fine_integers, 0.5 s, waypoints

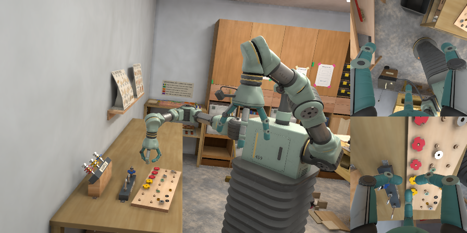R 322 -575 115, 0 0 -100, -16 99 0, 30, tips 0 -23 132, 20 12 132, -20 11 132. L 562 113 504, 0 0 -100, 0 -100 0, 142, tips 0 82 147, 71 -41 147, -71 -41 147. Base. Camera 1254 514 711, -69 -69 -22, -72 69 10
32243,-57453,11486,-2578,31268,-54,3017,0,-2294,13221,2042,1164,13226,-1989,1117,13236,56151,11339,50367,-31407,-4,17,14210,0,8200,14657,7107,-4106,14653,-7108,-4104,14653,0,0,0

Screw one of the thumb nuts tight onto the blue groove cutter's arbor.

24225,-53610,8272,-9183,30062,75,3025,0,-2287,13221,2048,1177,13219,-1995,1130,13229,56141,11353,50340,-31415,-8,8,14210,0,8201,14657,7108,-4107,14653,-7108,-4104,14653,-11,-9,-1
